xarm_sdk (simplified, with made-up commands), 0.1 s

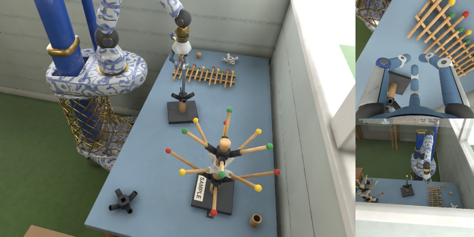R 415 -3 124, -3 10 -99, 100 7 -2, 21, tips 0 -19 146, 16 9 146, -16 9 146. Base. Camera 469 -1070 819, -4 70 -71, 100 7 1
arm.set_servo_cartesian([415.4, -3.5, 124.5, -178.9, -5.8, 94.1])
arm.set_gripper_position(125)
arm.move_thumb(0.0, -18.6, 146.5)
arm.move_index(16.1, 9.4, 146.2)
arm.move_middle(-15.7, 9.0, 146.4)
base.move(0.0, 0.0, 0.0)

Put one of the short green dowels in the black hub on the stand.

arm.set_servo_cartesian([438.2, 47.0, 100.2, -175.0, -3.5, 86.8])
arm.set_gripper_position(128)
arm.move_thumb(0.0, -19.0, 146.1)
arm.move_index(16.5, 9.7, 146.3)
arm.move_middle(-16.5, 9.7, 146.5)
base.move(-0.1, -0.1, 0.0)
